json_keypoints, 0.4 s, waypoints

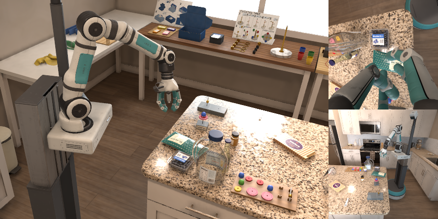R 457 211 303, 16 -28 -95, -14 94 -30, 39, tips 0 28 100, 21 -7 147, 18 24 147, -14 20 147, -21 -7 147. Base. Camera 611 -1255 1204, -10 84 -52, 99 15 4
{"arm": {"points": [437.6, 244.4, 416.9, 460.8, 182.6, 312.4, 452.7, 238.6, 294.4], "thumb": [0.0, 28.0, 99.7], "index": [21.3, -6.7, 146.9], "middle": [18.2, 24.4, 146.8], "ring": [-14.5, 20.0, 146.9], "little": [-21.4, -6.6, 146.8]}, "base": [0.0, 0.0, 0.000]}

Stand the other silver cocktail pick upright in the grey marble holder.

{"arm": {"points": [437.2, 243.9, 417.2, 460.6, 181.8, 312.9, 452.4, 238.4, 294.6], "thumb": [0.0, 27.9, 99.8], "index": [22.3, -6.9, 147.4], "middle": [18.2, 24.3, 146.9], "ring": [-14.3, 19.8, 146.8], "little": [-21.3, -6.5, 146.7]}, "base": [-21.9, -83.8, 0.000]}
